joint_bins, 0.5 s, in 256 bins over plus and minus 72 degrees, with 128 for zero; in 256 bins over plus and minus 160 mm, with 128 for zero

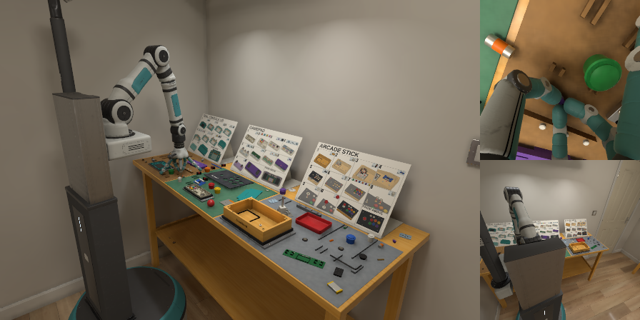R joints -11 41 128 0 11 -48, 430 70 861, 0 0 -100, 52 85 0, 8, tips 0 -11 134, 112 -36 130, 8 10 134, -8 10 134, -113 -37 129. Torso joints 793. Base. Camera -478 -1296 1465, 68 66 -31, 70 -72 1

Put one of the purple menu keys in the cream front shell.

128 126 129 128 129 128 0 128 127 127 123 129 132 129 129 127 127 129 127 132 130 132 128 128 128 128
